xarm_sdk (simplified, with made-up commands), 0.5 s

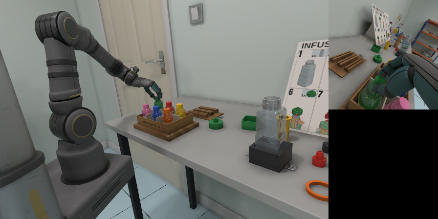R 405 -107 111, 32 -33 -89, -36 -91 21, 17, tips 12 25 104, 17 54 105, 3 54 105. Base. Camera -347 -499 314, 86 42 -29, 40 -91 -13
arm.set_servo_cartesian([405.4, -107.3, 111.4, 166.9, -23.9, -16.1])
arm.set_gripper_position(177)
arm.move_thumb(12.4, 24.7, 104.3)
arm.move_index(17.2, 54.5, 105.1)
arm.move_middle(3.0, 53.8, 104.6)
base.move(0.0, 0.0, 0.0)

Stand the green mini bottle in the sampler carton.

arm.set_servo_cartesian([404.9, -106.7, 94.2, 167.1, -23.5, -16.2])
arm.set_gripper_position(194)
arm.move_thumb(12.7, 23.5, 104.3)
arm.move_index(17.5, 55.7, 105.1)
arm.move_middle(3.0, 55.3, 104.5)
base.move(0.0, -0.1, 0.0)
